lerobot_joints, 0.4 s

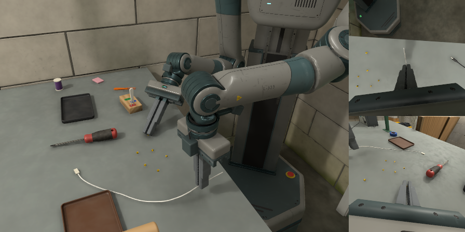R joints -15 -10 24 132 12 -64 163, 478 -358 17, 78 -14 -62, -18 -98 0, 5. L joints 67 -14 -73 43 60 -92 16, 659 -136 46, -6 4 -100, 60 80 0, 3. Torso joints 772. Camera 1155 -46 583, -78 -26 -56, -32 95 1
{"right_j1.pos": -15.2, "right_j2.pos": -9.8, "right_j3.pos": 23.7, "right_j4.pos": 132.0, "right_j5.pos": 11.7, "right_j6.pos": -63.9, "right_j7.pos": 163.4, "right_grip.pos": 4, "left_j1.pos": 66.9, "left_j2.pos": -13.8, "left_j3.pos": -72.8, "left_j4.pos": 42.5, "left_j5.pos": 59.5, "left_j6.pos": -91.9, "left_j7.pos": 16.4, "left_grip.pos": 2, "t1.pos": 771.9}

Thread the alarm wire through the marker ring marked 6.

{"right_j1.pos": -15.5, "right_j2.pos": -9.8, "right_j3.pos": 23.3, "right_j4.pos": 134.0, "right_j5.pos": 11.3, "right_j6.pos": -65.4, "right_j7.pos": 162.9, "right_grip.pos": 5, "left_j1.pos": 66.9, "left_j2.pos": -13.8, "left_j3.pos": -72.7, "left_j4.pos": 42.6, "left_j5.pos": 59.5, "left_j6.pos": -91.9, "left_j7.pos": 16.5, "left_grip.pos": 4, "t1.pos": 771.9}
